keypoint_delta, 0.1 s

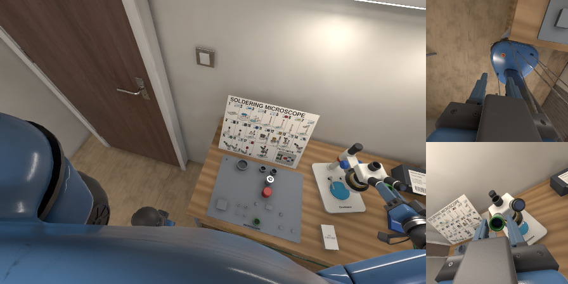R 580 635 194, 14 45 88, 88 35 -32, 41. L -181 793 101, 1 100 5, 95 0 -30, 42. Base. Camera 941, 0 86 52, 100 0 0

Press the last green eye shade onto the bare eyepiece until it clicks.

R500500500496499502505502499 L500500500500501500500500500 B500500500
